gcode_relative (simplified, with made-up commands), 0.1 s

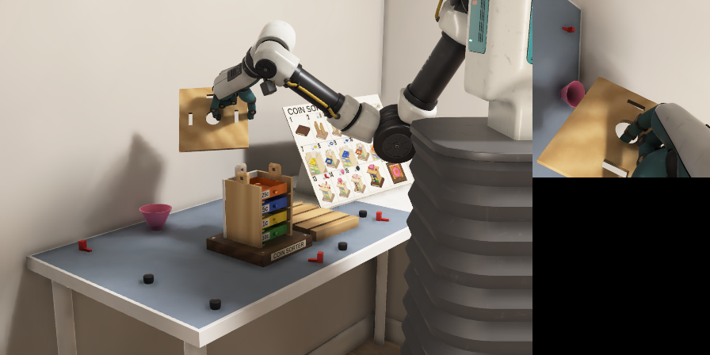R 471 -452 292, -5 -63 -77, 100 -1 -5, 37, tips 16 12 125, 15 82 126, 7 45 63, -10 43 56, -22 42 51. Base. Camera 380 1018 516, 1 -97 -24, -100 -1 -1

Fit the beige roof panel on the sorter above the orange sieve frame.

G91 G1 X3.2 Y2.4 Z-2.2 A3.0 B2.1 C1.7 S21.0
